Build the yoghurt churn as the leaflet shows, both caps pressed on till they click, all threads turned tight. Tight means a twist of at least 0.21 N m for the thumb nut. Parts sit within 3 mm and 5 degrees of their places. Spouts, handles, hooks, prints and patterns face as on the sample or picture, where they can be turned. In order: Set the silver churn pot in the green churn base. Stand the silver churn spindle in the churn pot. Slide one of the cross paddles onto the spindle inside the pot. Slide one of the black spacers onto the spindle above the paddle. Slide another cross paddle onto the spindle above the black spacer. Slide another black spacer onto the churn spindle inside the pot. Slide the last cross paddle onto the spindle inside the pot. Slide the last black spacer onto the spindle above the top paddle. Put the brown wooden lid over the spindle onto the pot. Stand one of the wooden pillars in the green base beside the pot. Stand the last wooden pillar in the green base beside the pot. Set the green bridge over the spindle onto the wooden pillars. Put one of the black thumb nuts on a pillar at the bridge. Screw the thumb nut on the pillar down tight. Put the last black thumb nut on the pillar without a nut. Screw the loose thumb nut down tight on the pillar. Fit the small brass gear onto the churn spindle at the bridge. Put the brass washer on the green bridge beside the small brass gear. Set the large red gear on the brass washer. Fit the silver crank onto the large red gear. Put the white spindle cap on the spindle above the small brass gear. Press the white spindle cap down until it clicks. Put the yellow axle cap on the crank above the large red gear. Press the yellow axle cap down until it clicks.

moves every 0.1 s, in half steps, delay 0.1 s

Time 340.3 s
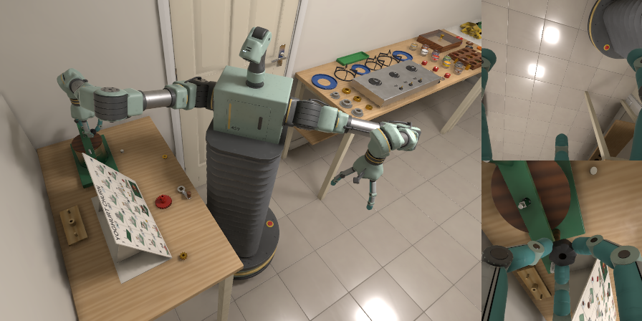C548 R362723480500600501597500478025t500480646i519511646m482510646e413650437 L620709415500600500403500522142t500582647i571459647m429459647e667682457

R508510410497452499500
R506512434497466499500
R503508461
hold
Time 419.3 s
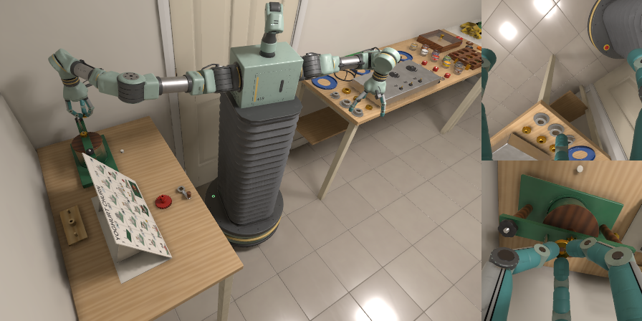C548 R348715501500600500528500404010t500488644i513507645m488506645e414663479 L662709537500600500407500464142t500582647i571459647m429459647e678682598

R462506497
R482504499
hold
hold
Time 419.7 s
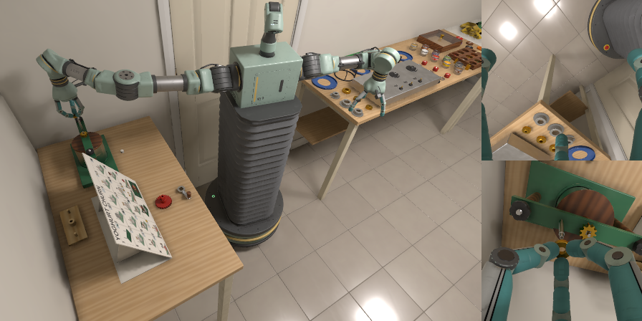C548 R340716500501600500531500405010t500488644i513507645m488506645e408668490 L662709537500600500407500464142t500582647i571459647m429459647e678682598

hold
hold
hold
hold
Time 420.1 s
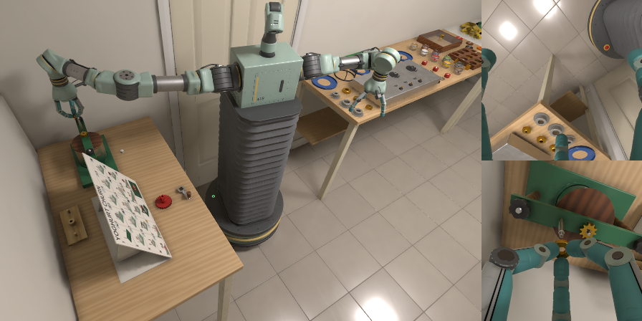C548 R340716500500600500531500405010t500488644i513507645m488506645e408668490 L662709537500600500407500464142t500582647i571459647m429459647e678682598

R502496506
hold
hold
hold
hold
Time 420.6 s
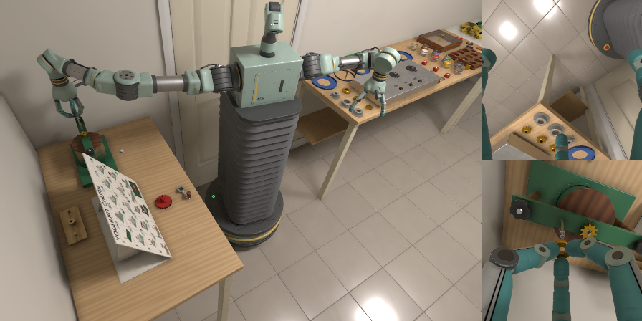C548 R340716500500600500531500405010t500488644i513507645m488506645e408668490 L662709537500600500407500464142t500582647i571459647m429459647e678682598

R506508506
R509518511
R509518511502500500500
hold
hold
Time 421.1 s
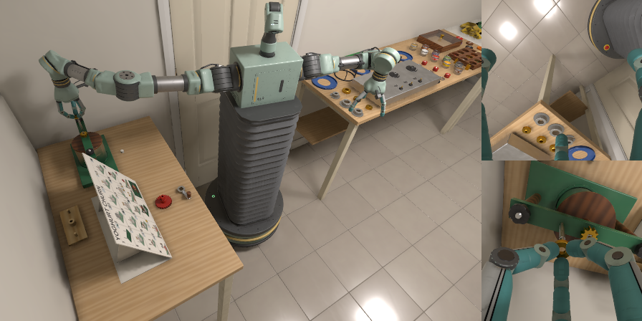C548 R341718501500600500531500405010t500488644i513507645m488506645e409668488 L662709537500600500407500464142t500582647i571459647m429459647e678682598

hold
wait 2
R502498502
R502502502
R502506502
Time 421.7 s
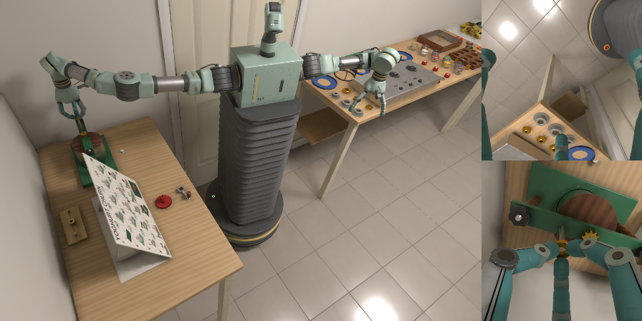C548 R341718501500600501531500405010t500488644i513507645m488506645e409668487 L662709537500600500407500464142t500582647i571459647m429459647e678682598

R502510502
R502512502
R502512502
R500512502
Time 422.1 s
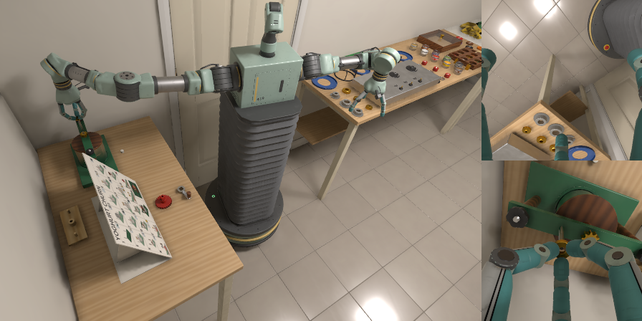C548 R341720501500600501531500405010t500488644i513507645m488506645e409668487 L662709537500600500407500464142t500582647i571459647m429459647e678682598

R500512502498500502500
R500512504
R502512504
R502512502500500500500
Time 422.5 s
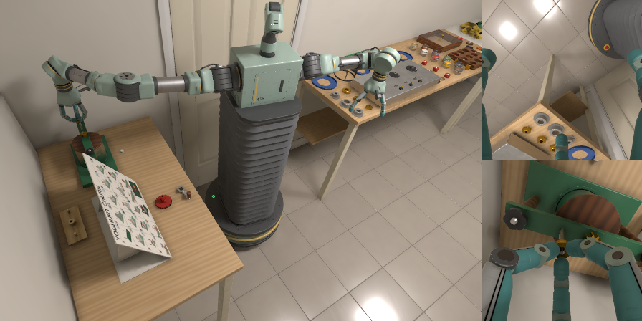C548 R341723501500600500531500405010t500488644i513507645m488506645e409668486 L662709537500600500407500464142t500582647i571459647m429459647e678682598

R502512502
R500512502
R500512504
R500512502
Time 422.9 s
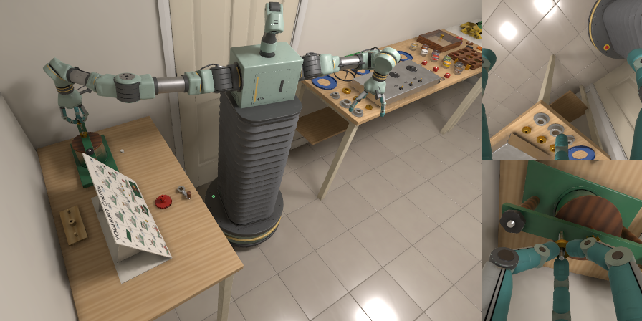C548 R341725501500600500531500405010t500488644i513507645m488506645e409668486 L662709537500600500407500464142t500582647i571459647m429459647e678682598

R502512502
R502512502
R502512502
R500512502
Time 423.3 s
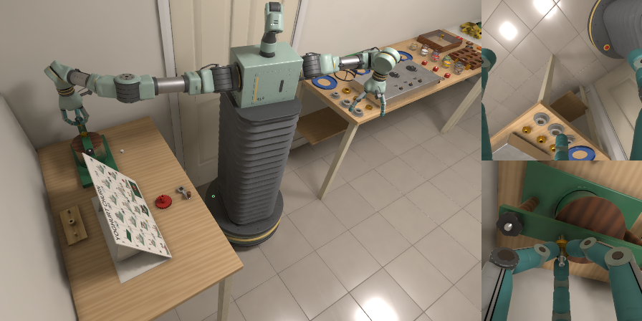C548 R341728501500600500531500405010t500488644i513507645m488506645e409669486 L662709537500600500407500464142t500582647i571459647m429459647e678682598

R500512502
R500512504
R502512504
R502512504
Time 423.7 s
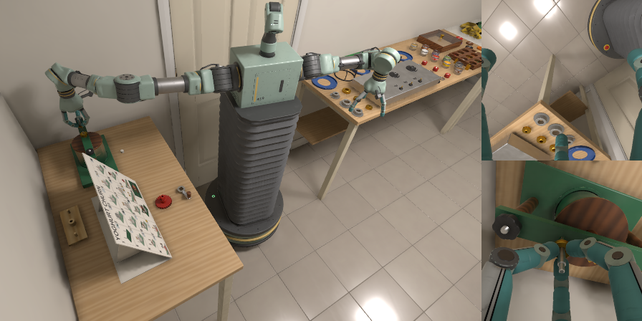C548 R341730501500600500531500405010t500488644i513507645m488506645e409669486 L662709537500600500407500464142t500582647i571459647m429459647e678682598

R502512502
R502512502
R500512502
R500512502
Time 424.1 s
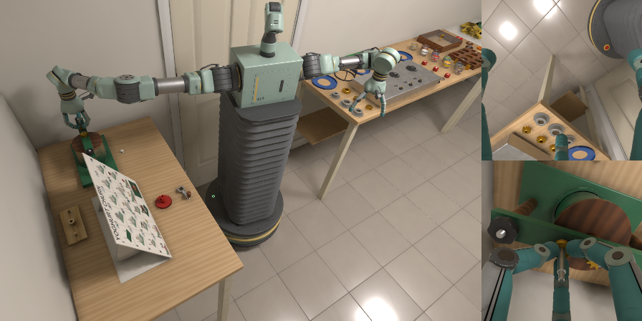C548 R341733501500600500531500405010t500488644i513507645m488506645e409670486 L662709537500600500407500464142t500582647i571459647m429459647e678682598

R500512502
R502512502
hold
hold
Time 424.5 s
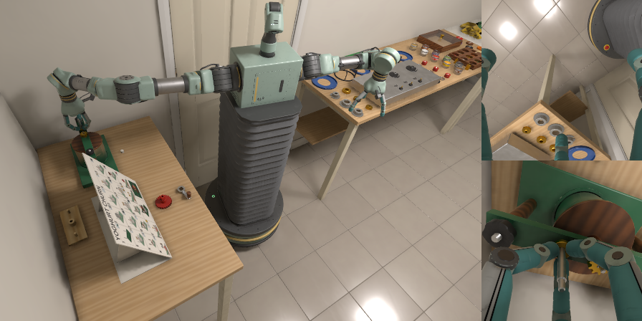C548 R341735501500600500531500405010t500488644i513507645m488506645e409670486 L662709537500600500407500464142t500582647i571459647m429459647e678682598

R500498504
hold
hold
hold
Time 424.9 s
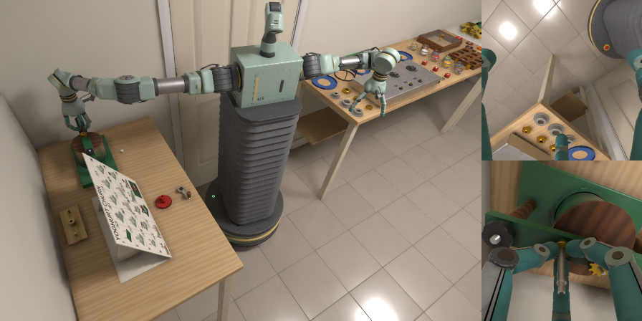C548 R341735501500600500531500405010t500488644i513507645m488506645e409670486 L662709537500600500407500464142t500582647i571459647m429459647e678682598

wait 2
Ri493497497
Rt500496500i500501499m499501499
Rt500483502i512508501m487508501
Rt500475502i520512502m479513502
Rt500476502
R502496502t500487500i512507501
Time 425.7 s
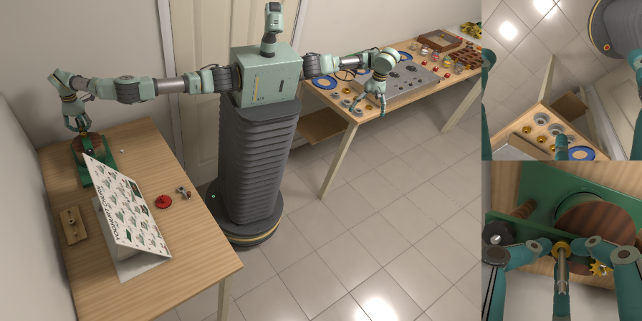C548 R341735501500600500531500405033t500474646i521512645m480511645e409671486 L662709537500600500407500464142t500582647i571459647m429459647e678682598

Rt500496500
hold
Rm499501500
hold
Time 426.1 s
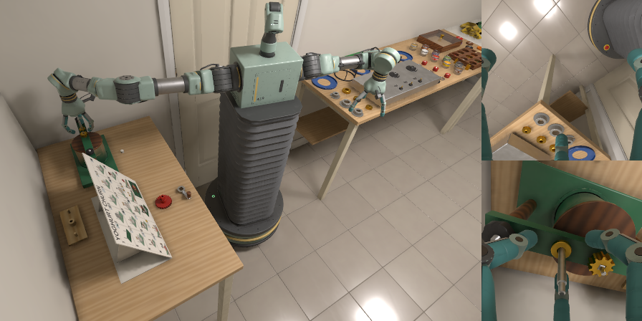C548 R341735501500600500531500405060t500462646i533519646m468519647e409670486 L662709537500600500407500464142t500582647i571459647m429459647e678682598

R500492502
R500474502
R500448502
R502414502
R504392500
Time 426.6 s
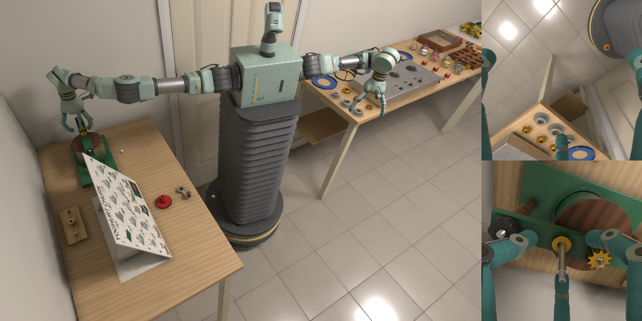C548 R341731501500600500531500405060t500462646i533519646m467519647e409670486 L662709537500600500407500464142t500582647i571459647m429459647e678682598

R512390495500504500500
R525408488500508500500
R548440471500512500500
R569472457498514500500
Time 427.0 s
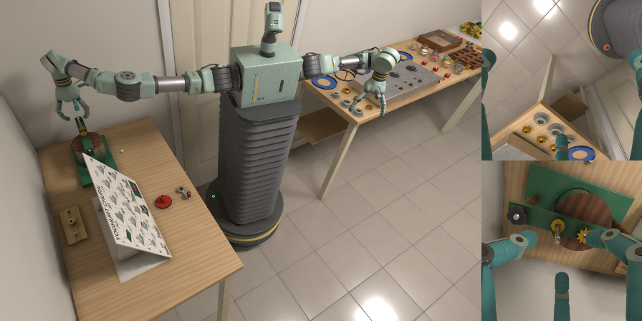C548 R343715500500600500529500404060t500462646i533519646m467519647e410666485 L662709537500600500407500464142t500582647i571459647m429459647e678682598

R588502444500514500500
R598522439500514498500
R603538435500514498500
R605544435500516498500
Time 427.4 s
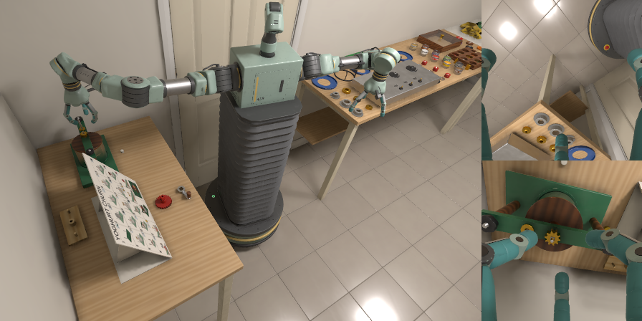C548 R357715491499600500521500402060t500462646i533519646m467519647e421661470 L662709537500600500407500464142t500582647i571459647m429459647e678682598

R605548437500516498500
R605550435500516498500
R605550435500516498500
R605548433500516500500
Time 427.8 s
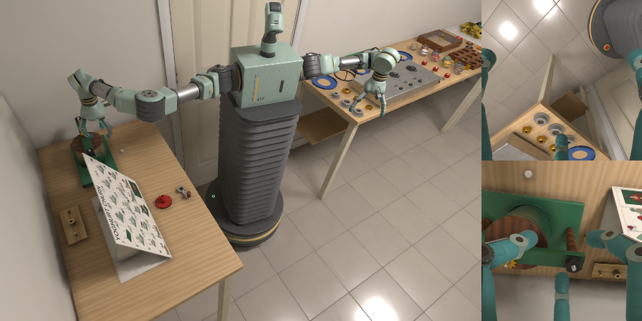C548 R374723480499600500512500401060t500462646i533519646m467519647e436663455 L662709537500600500407500464142t500582647i571459647m429459647e678682598

R605548433500516500500
R605548435500516498500
R605548435500514498500
R605548435500514498500
